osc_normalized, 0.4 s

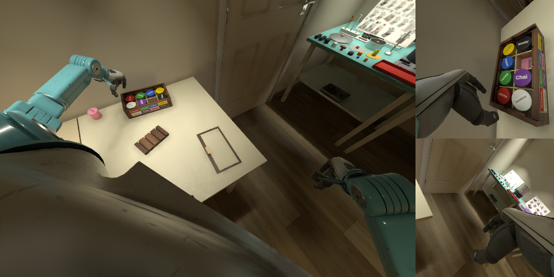R 446 -199 142, 1 0 -100, 99 -10 1, 33, tips 16 14 124, 15 79 125, 6 44 74. L 405 726 129, -9 27 -96, -96 -29 1, 33, tips 15 -14 124, 15 -81 125, 7 -43 68. Base. Head 31 57. Camera 121 36 619, 46 28 -84, 52 -85 0

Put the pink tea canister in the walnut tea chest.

[0.000, 0.000, 0.000, 0.000, 0.000, 0.000, 0.32, 0.000, 0.000, 0.000, 0.000, 0.000, 0.000, 0.000, 0.000, 0.000, -0.475, 0.222, 0.018, -0.178, -0.086, 0.340, 0.33, 0.000, 0.000, 0.000, 0.000, 0.000, 0.000, 0.000, 0.001, 0.023, 0.000, 0.000, 0.000, 0.000, 0.000]
